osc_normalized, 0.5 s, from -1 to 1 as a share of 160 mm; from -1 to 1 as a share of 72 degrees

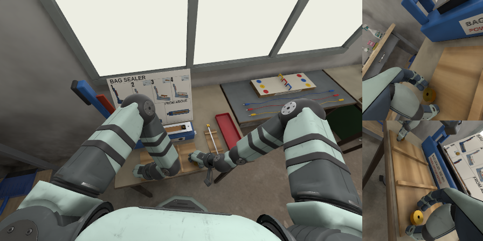R 349 -53 23, -1 1 -100, 58 81 0, 40, tips 12 12 105, 20 65 106, 5 66 106, -8 35 54. L 284 193 22, 0 0 -100, -13 -99 0, 40, tips 13 -13 104, 20 -66 105, 6 -65 105, -9 -34 55. Base. Head 4 57. Camera 125 4 757, 54 4 -84, 7 -100 0

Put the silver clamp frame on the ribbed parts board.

[0.004, 0.002, 0.104, 0.001, 0.002, -0.039, -0.07, -0.001, -0.007, -0.002, 0.000, 0.013, 0.000, 0.000, 0.014, 0.000, 0.000, -0.006, 0.006, 0.017, 0.003, 0.146, 0.001, -0.002, -0.092, -0.10, 0.000, 0.012, 0.000, 0.000, -0.015, 0.000, 0.000, -0.023, 0.000, 0.000, 0.000, 0.000, 0.000, 0.000, 0.000, 0.000, 0.000]
